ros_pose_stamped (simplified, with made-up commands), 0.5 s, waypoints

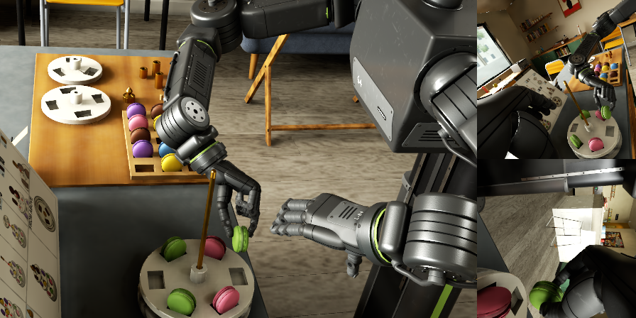R 365 148 112, 1 70 -72, -100 5 3, 10, tips 12 23 105, 12 55 106, 5 37 55, -8 35 49, -18 35 44. L 337 377 298, -3 -36 -93, -66 71 -25, 81, tips 13 10 103, 18 -89 104, 3 -90 105, -11 -90 102, -24 -88 86. Base. Camera 616 906 804, -24 -79 -57, -97 19 14
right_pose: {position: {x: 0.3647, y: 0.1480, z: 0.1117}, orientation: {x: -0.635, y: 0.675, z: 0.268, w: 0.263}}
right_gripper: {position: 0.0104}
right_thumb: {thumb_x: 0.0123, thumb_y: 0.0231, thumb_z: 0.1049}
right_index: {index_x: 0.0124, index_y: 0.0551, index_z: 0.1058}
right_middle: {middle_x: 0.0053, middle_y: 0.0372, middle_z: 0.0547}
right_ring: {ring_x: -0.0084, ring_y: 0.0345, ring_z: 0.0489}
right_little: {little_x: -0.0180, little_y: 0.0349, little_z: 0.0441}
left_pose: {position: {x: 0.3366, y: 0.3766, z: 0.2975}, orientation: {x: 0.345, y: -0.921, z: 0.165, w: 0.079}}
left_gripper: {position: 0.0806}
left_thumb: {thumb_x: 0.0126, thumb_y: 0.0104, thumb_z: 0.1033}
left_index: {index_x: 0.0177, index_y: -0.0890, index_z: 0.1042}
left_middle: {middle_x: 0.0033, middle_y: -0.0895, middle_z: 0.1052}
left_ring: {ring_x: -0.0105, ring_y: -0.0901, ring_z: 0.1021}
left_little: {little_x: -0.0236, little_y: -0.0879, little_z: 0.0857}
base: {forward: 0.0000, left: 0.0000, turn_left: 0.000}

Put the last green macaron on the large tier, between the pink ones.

right_pose: {position: {x: 0.3643, y: 0.1789, z: 0.0881}, orientation: {x: -0.659, y: 0.648, z: 0.276, w: 0.264}}
right_gripper: {position: 0.0000}
right_thumb: {thumb_x: 0.0127, thumb_y: 0.0328, thumb_z: 0.1025}
right_index: {index_x: 0.0145, index_y: 0.0456, index_z: 0.1036}
right_middle: {middle_x: 0.0053, middle_y: 0.0373, middle_z: 0.0548}
right_ring: {ring_x: -0.0084, ring_y: 0.0346, ring_z: 0.0486}
right_little: {little_x: -0.0170, little_y: 0.0342, little_z: 0.0446}
left_pose: {position: {x: 0.3364, y: 0.3758, z: 0.2978}, orientation: {x: 0.345, y: -0.921, z: 0.165, w: 0.079}}
base: {forward: 0.0001, left: 0.0001, turn_left: 0.000}
